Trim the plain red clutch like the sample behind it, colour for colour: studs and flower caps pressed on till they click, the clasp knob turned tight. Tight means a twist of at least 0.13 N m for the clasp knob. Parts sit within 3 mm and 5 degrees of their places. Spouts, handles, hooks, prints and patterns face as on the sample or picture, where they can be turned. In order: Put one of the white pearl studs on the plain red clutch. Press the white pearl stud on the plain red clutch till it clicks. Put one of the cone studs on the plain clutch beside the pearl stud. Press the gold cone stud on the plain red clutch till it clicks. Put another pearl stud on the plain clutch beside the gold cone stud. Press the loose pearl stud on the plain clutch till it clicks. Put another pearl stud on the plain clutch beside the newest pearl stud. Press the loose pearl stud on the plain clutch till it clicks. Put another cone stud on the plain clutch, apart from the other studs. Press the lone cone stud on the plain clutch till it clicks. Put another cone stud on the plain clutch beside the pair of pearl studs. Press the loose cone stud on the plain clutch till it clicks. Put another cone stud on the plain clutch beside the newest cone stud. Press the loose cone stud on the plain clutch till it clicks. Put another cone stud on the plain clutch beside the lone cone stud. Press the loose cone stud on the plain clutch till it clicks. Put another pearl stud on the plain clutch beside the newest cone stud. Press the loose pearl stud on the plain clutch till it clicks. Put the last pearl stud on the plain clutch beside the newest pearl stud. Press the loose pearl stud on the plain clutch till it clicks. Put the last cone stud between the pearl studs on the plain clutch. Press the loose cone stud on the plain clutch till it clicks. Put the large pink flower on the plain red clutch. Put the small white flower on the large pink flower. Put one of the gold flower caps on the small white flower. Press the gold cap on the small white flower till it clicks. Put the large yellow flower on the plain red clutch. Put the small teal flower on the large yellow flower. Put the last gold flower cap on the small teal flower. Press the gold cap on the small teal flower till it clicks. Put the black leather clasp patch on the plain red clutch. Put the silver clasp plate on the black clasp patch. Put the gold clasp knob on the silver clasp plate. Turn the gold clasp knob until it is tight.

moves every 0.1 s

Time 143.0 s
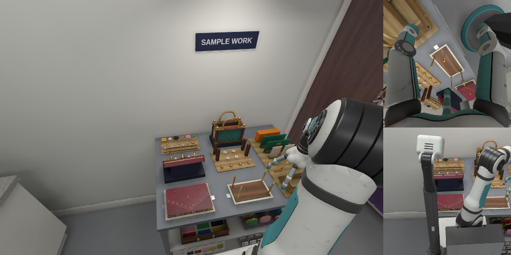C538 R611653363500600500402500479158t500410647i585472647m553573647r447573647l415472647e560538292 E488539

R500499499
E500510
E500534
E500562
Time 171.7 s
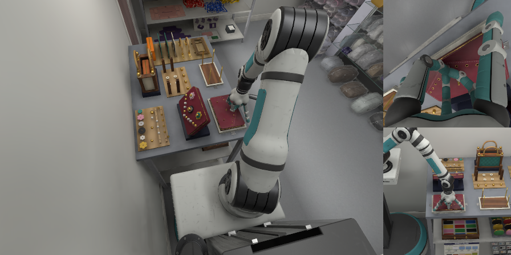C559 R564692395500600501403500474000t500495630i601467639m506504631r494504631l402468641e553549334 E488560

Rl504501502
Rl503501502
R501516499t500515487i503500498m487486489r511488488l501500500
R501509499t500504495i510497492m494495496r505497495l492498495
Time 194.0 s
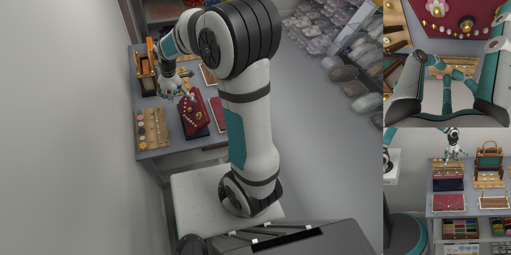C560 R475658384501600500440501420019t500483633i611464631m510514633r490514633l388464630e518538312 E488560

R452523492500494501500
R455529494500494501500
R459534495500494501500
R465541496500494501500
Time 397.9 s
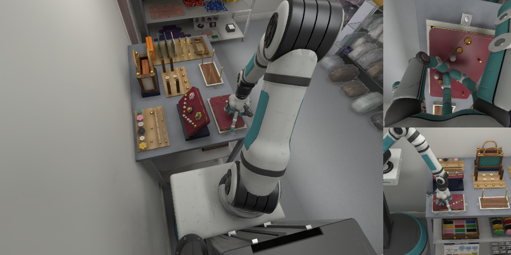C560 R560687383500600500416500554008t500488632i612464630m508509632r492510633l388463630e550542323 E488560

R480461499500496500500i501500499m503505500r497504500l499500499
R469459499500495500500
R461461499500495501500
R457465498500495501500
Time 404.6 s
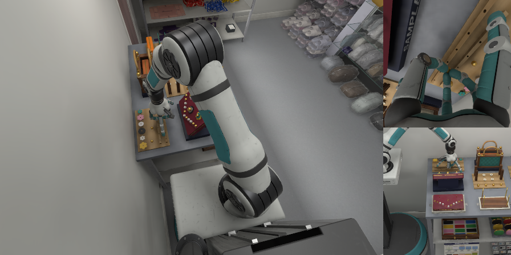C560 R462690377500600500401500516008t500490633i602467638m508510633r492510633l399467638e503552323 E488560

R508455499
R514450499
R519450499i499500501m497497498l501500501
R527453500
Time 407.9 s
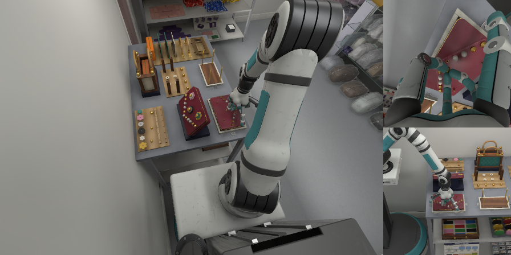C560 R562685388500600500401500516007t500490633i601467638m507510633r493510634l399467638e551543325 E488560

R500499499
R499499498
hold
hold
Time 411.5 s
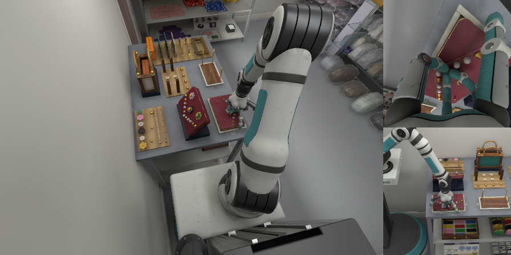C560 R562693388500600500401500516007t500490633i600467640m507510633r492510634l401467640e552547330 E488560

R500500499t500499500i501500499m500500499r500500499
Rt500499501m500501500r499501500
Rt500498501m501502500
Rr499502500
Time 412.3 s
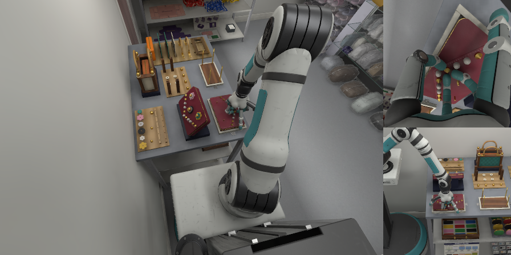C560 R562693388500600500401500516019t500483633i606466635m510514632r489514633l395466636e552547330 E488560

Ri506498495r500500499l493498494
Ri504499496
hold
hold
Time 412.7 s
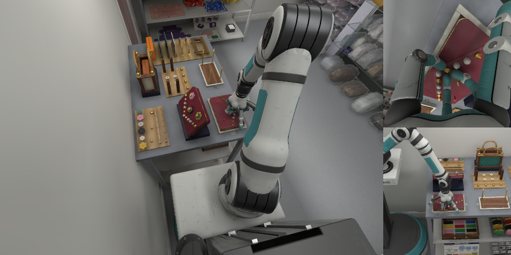C560 R562693388500600500401500516019t500482633i610464632m510514632r490514632l392465633e552547330 E488560

R501497499i502499498l496499496
R501494499i502499498
R500493499
R500493499t500502500i504499496m499499500r501499500
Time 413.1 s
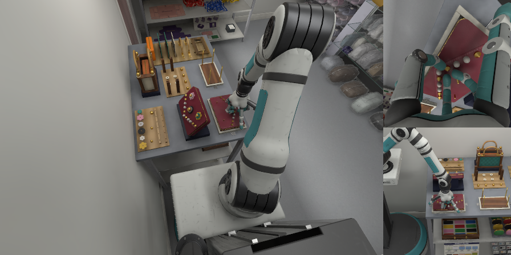C560 R562691388500600500401500516019t500482633i609465633m510514632r490514632l391465633e552546329 E488560

Rt500505500m497496500r503496500
R499498500t500505500
Rt500505500m497496500r503496500
Rt500505500m497496500r503496500
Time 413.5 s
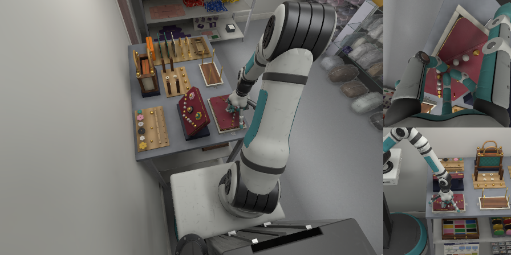C560 R562690388500600500401500516010t500488633i609465633m508510633r492510633l391465633e551546328 E488560

R500502499t500505500m497496500r503496500
R500506499t500505500m497496500r503496500
R501507499t500505500m496495501r504495501
R501507499t500501500m497498500r503498500
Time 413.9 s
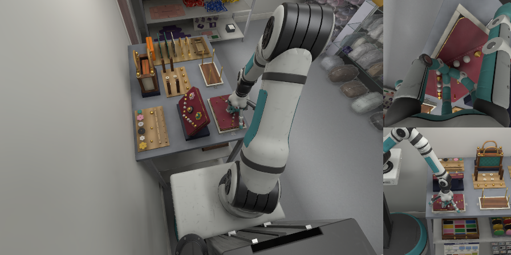C560 R562692389500600500401500516002t500493633i609465633m507507634r493507634l391465633e552546329 E488560

R500511499t500503497i503499497m496497496r504497496l497499497
R500514499i502499498l498499498
R500516499i501499499
R500517499l498500499
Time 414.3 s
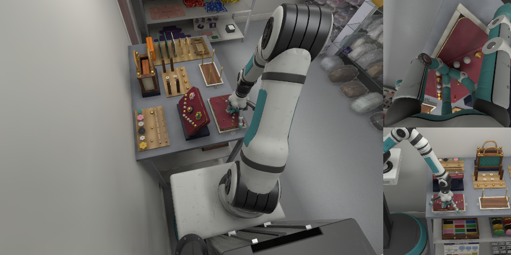C560 R562693389500600501401500516003t500492630i609465633m507507632r493507632l392465633e552547331 E488560

R500517499
hold
hold
R500509499t500502500m498498500r502498500
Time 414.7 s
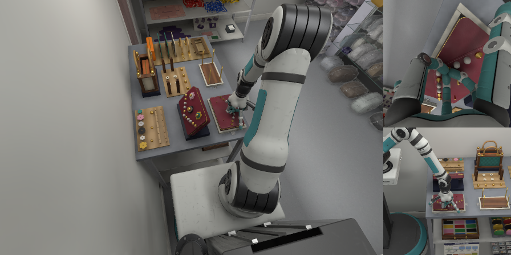C560 R562693390500600501401500516003t500492630i609464632m507507631r493507631l390465632e552547332 E488560

R500502499t500500501i499500500m500499500r500499500l501500501
R500495499t500499500m500501500r500501500
R500488499m501501500r499501500
R500486498t500496500i504499497m501503500r498503500l499500499
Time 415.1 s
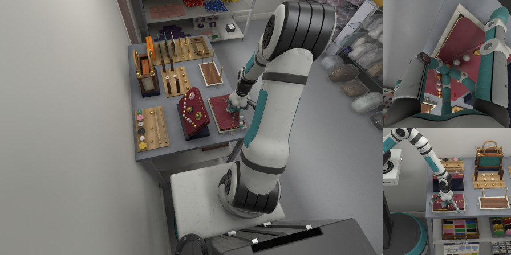C560 R562690388500600500401500516005t500491630i605465636m508508631r493508631l391465633e551546328 E488560

R500488498t500492502i504499497m503506501r497507501l498499498
R501493498t500492502m503506501l497499497
R501495499i504499496r498505501
Ri504499496l496499496
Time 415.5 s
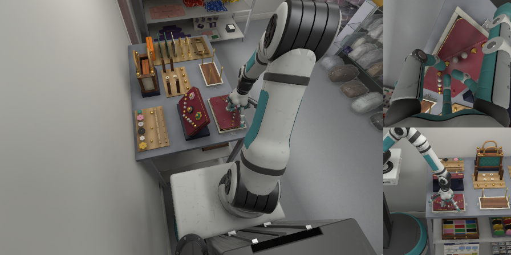C560 R562687388500600500401500516019t500482632i609464633m511514632r490514632l391465632e551544326 E488560

hold
Ri503499498m500501500
Rl498499498
Ri504499496
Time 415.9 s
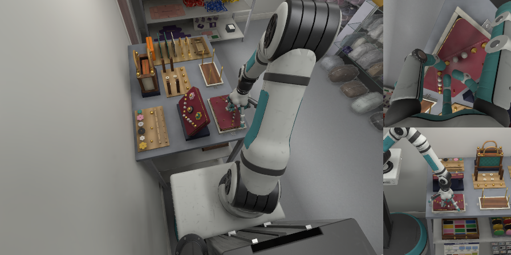C560 R562687388500600500401500516020t500482632i610464632m511515632r489515633l390465632e551544326 E488560

hold
Rl496499496
hold
hold
R499490499500499500500t500496500m502503500r498503500
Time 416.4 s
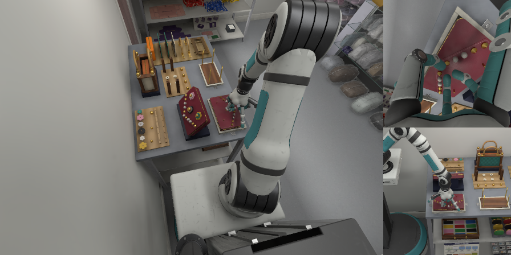C560 R562687388500600500401500516020t500482632i613463629m511515632r489515633l390465632e551544326 E488560

R496480499500498500500t500493500m504506500r496506500
R488469497500497500500t500490500m506508500r494508500l496498496
R479463496500495500500t500489501m507509501r493509501
R469463495500495500500t500491503m506509504r493509504l497499497
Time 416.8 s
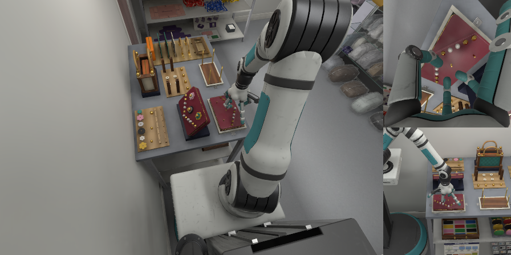C560 R557675387500600500401500511039t500472632i613463629m516522633r484522633l388464630e548538318 E488560

R461466493500495500500l499500499
R456472491500494500500
R453476491500494501500t500499500
R452481490499495501500
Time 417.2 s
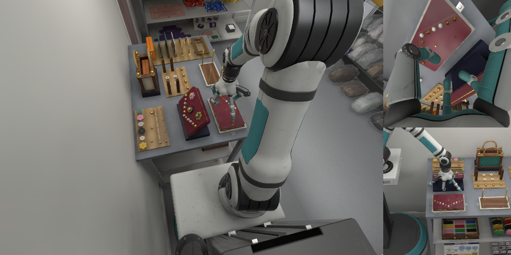C560 R539663385501600501400501503053t500466635i613463629m520528636r479528636l389464631e541532308 E488560

R451484489499495501500l498499498
R450488488500494501500t500499501
R449491489500494501500
R449495489500495500500t500499501l500500499
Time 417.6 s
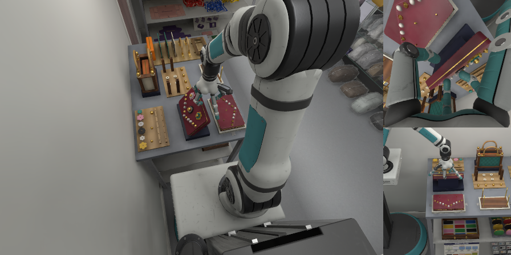C560 R517658380500600500400500495053t500466635i613463629m520528636r479528636l387463629e535530303 E488560

R449498489500495500500
R449502488500494501500l500500499
R449505488500494501500l498499498
R450509489500495501500l498499498
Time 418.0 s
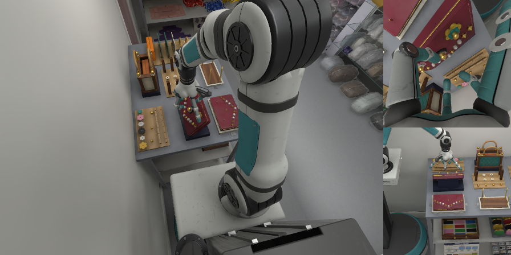C560 R495658375501600500401501487054t500465636i613463629m520528636r479528636l391464632e527531303 E488560

R451513490500495501500
R453519490499495501500l496499496
R455523491500495501500l496499496
R460529492500496501500
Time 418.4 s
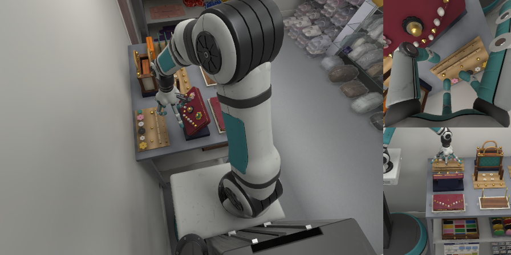C560 R474666371501600500402501479054t500465636i613463629m520528636r479528636l390464632e517536308 E488560

R464535493500497501500
R470541495
R477543496
R486540497
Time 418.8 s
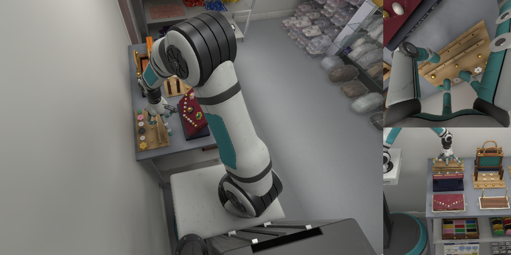C560 R460683369501600500403501477054t500465636i613463629m520528636r479528636l390464632e505546316 E488560

R493534498
R498524499
R500514499
R501506499
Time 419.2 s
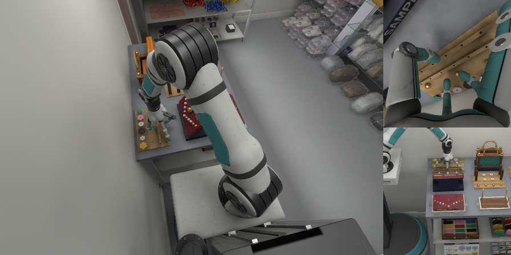C560 R458695369500600500403500477054t500465636i613463629m520528636r479528636l390464632e500552320 E488560

R501502499
hold
hold
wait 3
R502499500
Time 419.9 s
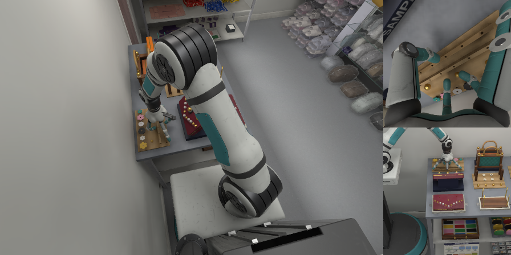C560 R458696369500600500403500477054t500465636i613463629m520528636r479528636l390464632e500553321 E488560

hold
hold
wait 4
R501504499
R501508499
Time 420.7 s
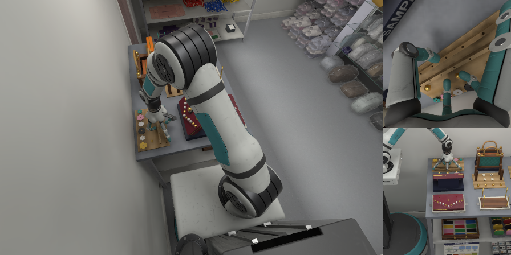C560 R458697369500600500403500477054t500465636i613463629m520528636r479528636l390464632e499553321 E488560

R501510499
R501508499
R501506499
R501504500
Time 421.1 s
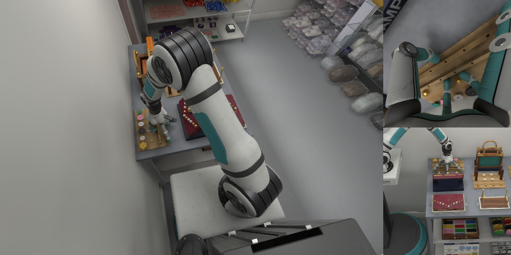C560 R458701369500600500403500477054t500465636i613463629m520528636r479528636l390464632e498555323 E488560

R502501500
R504499500
R506499499
R506499499
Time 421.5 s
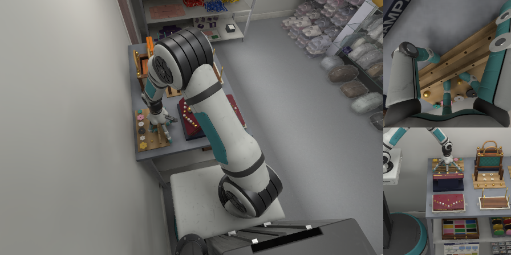C560 R460701369500600500403500477054t500465636i613463629m520529636r479529636l390464632e498556323 E488560

R508499498
R510499498
R511499498
R512499499m501499499r501499499
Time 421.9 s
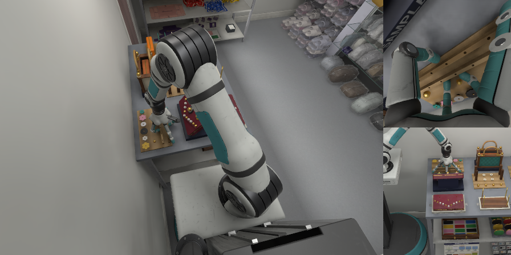C560 R463701368500600500403500477054t500465636i613463629m520529636r479529636l390464632e500554323 E488560

R511499498
R510499498
R508499498
R506499499m500500501
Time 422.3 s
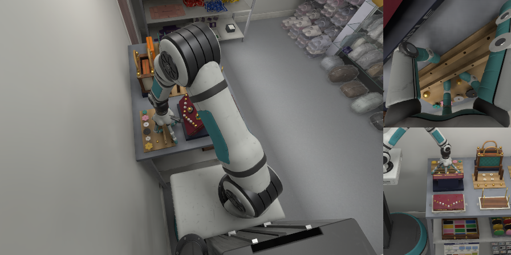C560 R467701368500600500403500477054t500465636i613463629m521528636r480528636l390464632e502553323 E488560

hold
R500498499
hold
hold
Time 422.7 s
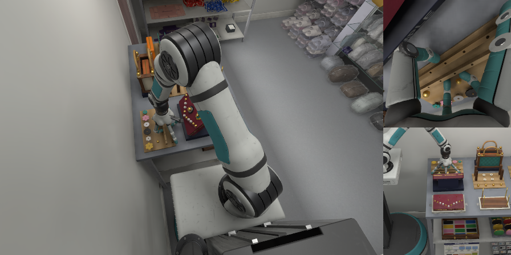C560 R466701368500600500403500477054t500465636i613463629m521528637r480528636l390464632e502553323 E488560

hold
R501497499
R501494499
R501490499
R499486500t500502498m499499498r501498498l497499497
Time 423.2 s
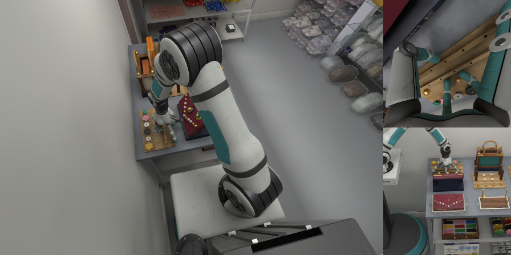C560 R466699368500600500403500477054t500465636i613463629m521528637r480528636l390464632e502552322 E488560

R492483503t500505497m497496496r503496497
R482482508t500505497
R470485513m497496498r502497499
R461488516r502498499
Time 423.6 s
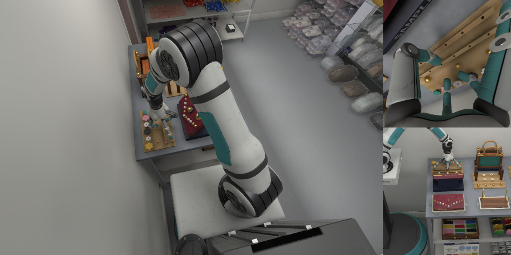C560 R459692371500600500403500477044t500470633i613463629m518525633r482524633l390464632e501551321 E488560

R457493518t500501500r501498500
R457497518t500502500m499499500
R465502515t500499500m499498499r501498499
R474504511t500507496i496501504m495493496r505493496l500500499
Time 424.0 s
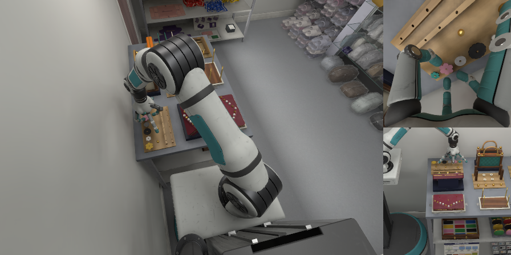C560 R441691378501600500403501477041t500471633i613463629m516523633r484522633l390464632e493560323 E488560

R485505506t500501500i501500500m499500500r501500500l496499496
R493505503m501502501r499502501l497499498
R498504500i501500499l498499498
Ri501500499l497499497
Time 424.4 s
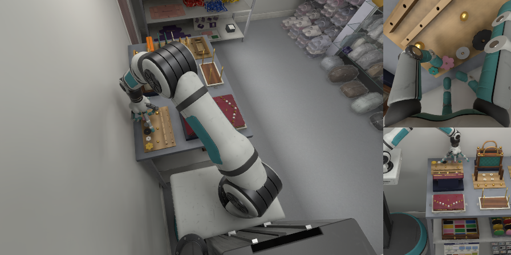C560 R436694380501600500403500477038t500473632i612464630m516522632r484522632l389464631e491564325 E488560

hold
Ri502499498
hold
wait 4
R501504500
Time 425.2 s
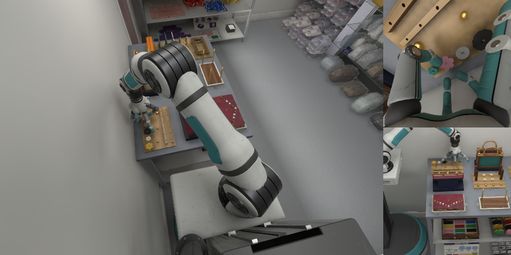C560 R436694380500600500403500477040t500472633i613463629m516523632r484523632l387463629e491564325 E488560

R501509500
R501511500
R501510500
R502508499
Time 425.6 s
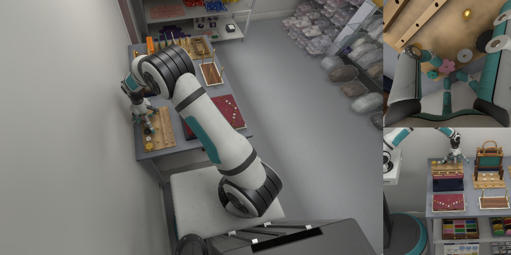C560 R436698381500600500403500477040t500472633i613463629m516523632r484523632l387463629e489567326 E488560

R502505499
hold
hold
Rt500502500m499499500r501499500
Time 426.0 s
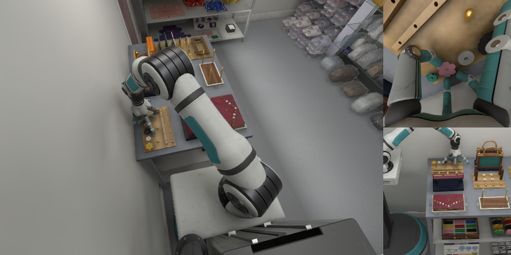C560 R436700381500600500403500477040t500472633i613463629m516523632r484523632l387463629e489568327 E488560

Rt500505500m497496500r503496500
Rt500505500
Rt500505500m497496500r503496500
Rt500499500m500499500r501498500
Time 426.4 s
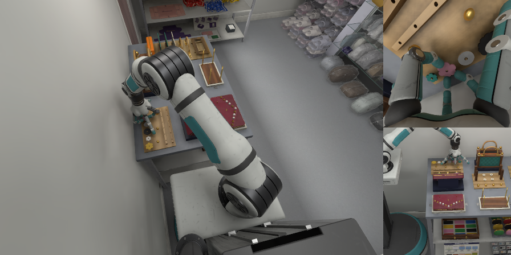C560 R436700381500600500403500477031t500477633i613463629m514519633r487519633l387463629e489568327 E488560

Rt500499499i499500501r500500499l501501501
Rl503501502
Rt500502499i498501502m499499499r500499499l503501503
hold
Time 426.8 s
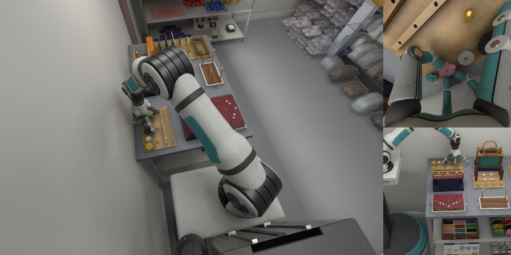C560 R436700381500600500403500477031t500476632i612464630m514519632r486519632l389464631e489568327 E488560

Rl502500502
Rt500501500r501499500l501500501
hold
R501497500l499500499
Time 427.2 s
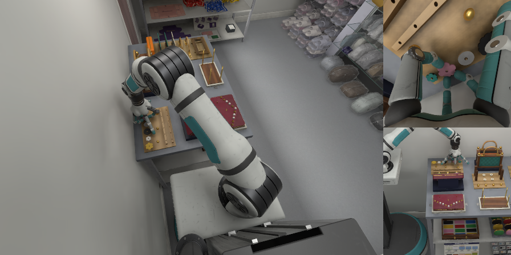C560 R436700381500600500403500477030t500477632i611464631m514519632r486519632l390464632e489568327 E488560

R501495500
R501493499
R502492498
R505486498
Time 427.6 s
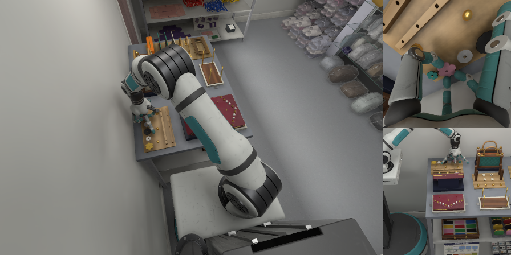C560 R437697380500600500403500477030t500477633i611464631m514519632r486519632l392465634e490567326 E488560

R511478497
R522470495
R532466494
R539464494
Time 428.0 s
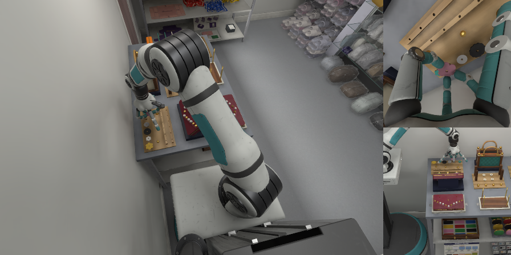C560 R447685379500600500403500477030t500477633i611464631m514519632r486519632l392465634e497556322 E488560

R542464494
R543466495
R544467496
R545469497
